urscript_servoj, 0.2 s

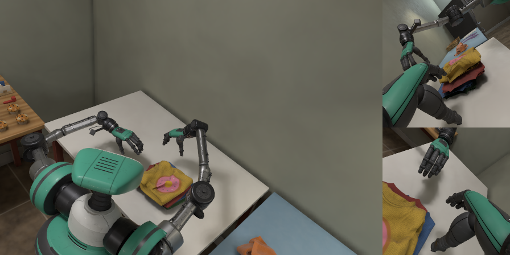R joints 112 9 -76 49 111 -80 -44, 625 51 179, -1 -1 -100, 7 100 -1, 93, tips 15 -7 124, 21 101 125, 4 101 125, -12 102 122, -28 101 104. L joints 72 72 -54 93 147 -71 -76, 513 225 114, 5 -54 -84, -8 84 -54, 94, tips 15 8 124, 21 -101 125, 4 -101 125, -12 -101 122, -28 -101 104. Torso joints 140. Base. Camera -355 -477 1197, 71 33 -61, 54 -82 18
servoj([1.9622, 0.1520, -1.3266, 0.8606, 1.9401, -1.3892, -0.7643]) # right
rq_move(7) # right
set_thumb([0.015, -0.007, 0.124]) # right
set_index([0.021, 0.101, 0.125]) # right
set_middle([0.004, 0.101, 0.125]) # right
set_ring([-0.012, 0.102, 0.122]) # right
set_little([-0.028, 0.101, 0.104]) # right
servoj([1.2653, 1.2533, -0.9376, 1.6290, 2.5598, -1.2322, -1.3335]) # left
rq_move(5) # left
set_thumb([0.015, 0.008, 0.124]) # left
set_index([0.021, -0.101, 0.125]) # left
set_middle([0.004, -0.101, 0.125]) # left
set_ring([-0.012, -0.101, 0.122]) # left
set_little([-0.028, -0.101, 0.104]) # left
set_torso([0.140])
set_base([0.000, 0.000, 0.0000])

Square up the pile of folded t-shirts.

servoj([1.9596, 0.1525, -1.3275, 0.8615, 1.9398, -1.3877, -0.7650]) # right
set_middle([0.005, 0.102, 0.125]) # right
set_ring([-0.012, 0.101, 0.122]) # right
set_little([-0.028, 0.100, 0.105]) # right
servoj([1.2447, 1.2510, -0.9769, 1.5973, 2.6286, -1.2090, -1.4200]) # left
rq_move(3) # left
set_index([0.021, -0.102, 0.126]) # left
set_middle([0.004, -0.101, 0.126]) # left
set_ring([-0.012, -0.102, 0.121]) # left
set_torso([0.141])
set_base([0.000, 0.000, 0.0001])
